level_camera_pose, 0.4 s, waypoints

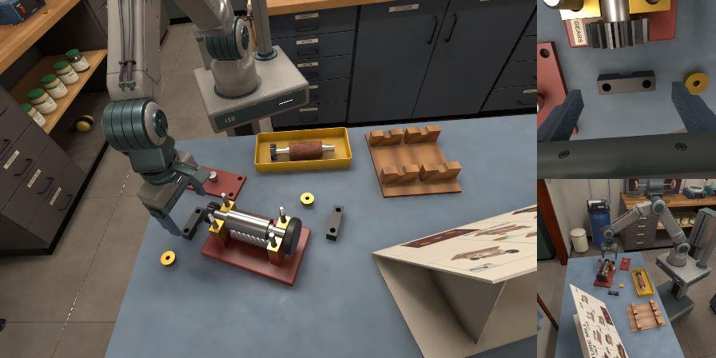R -226 478 322, 0 100 -1, -36 -1 -93, 90. Camera 548, -10 77 63, 99 12 0
R444620331500600499464499407090

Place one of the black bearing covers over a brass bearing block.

R442633331500600499463499407090
